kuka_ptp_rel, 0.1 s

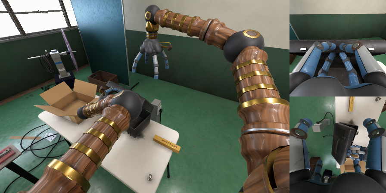R joints 35 110 -88 71 108 -98 -53, 803 -236 507, 0 0 -100, 0 100 0, 195, tips 0 -110 179, 109 0 179, 0 109 179, -109 0 179. L joints -43 92 124 93 -12 -98 10, 861 -30 300, 59 -80 -10, -53 -48 70, 26, tips 0 21 179, 22 0 179, 0 -24 179, -23 0 180. Torso joints 331. Camera 122 -24 847, 76 -19 -62, -25 -97 0

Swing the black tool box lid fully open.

R: PTP_REL {A1 0.05, A2 0.01, A3 0.02, A4 0.06, A5 0.01, A6 0.01, A7 0.02}
L: PTP_REL {A1 -0.85, A2 0.69, A3 -0.68, A4 0.18, A5 -0.88, A6 1.82, A7 0.99}
L: GRIP(22.3)
L: SET_index({index_x 1.8, index_y 0.1, index_z 0.0})
L: SET_middle({middle_x -0.1, middle_y 2.4, middle_z -0.9})
L: SET_ring({ring_x 5.4, ring_y 1.0, ring_z 0.0})
